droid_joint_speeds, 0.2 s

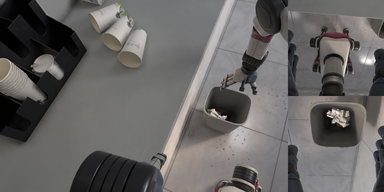R joints 96 49 -8 80 -123 19 69, 311 -567 544, -1 11 -99, 99 10 0, 126, tips 0 -76 145, 23 74 146, 0 74 146, -23 74 147. L joints 137 17 73 107 121 77 -9, 460 11 1029, 0 0 -100, 0 -100 0, 126, tips 0 76 145, 23 -74 147, 0 -74 147, -23 -74 147. Torso joints 154. Camera 402 -16 1486, 31 -33 -89, -89 -42 -15

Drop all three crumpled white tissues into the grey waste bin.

done
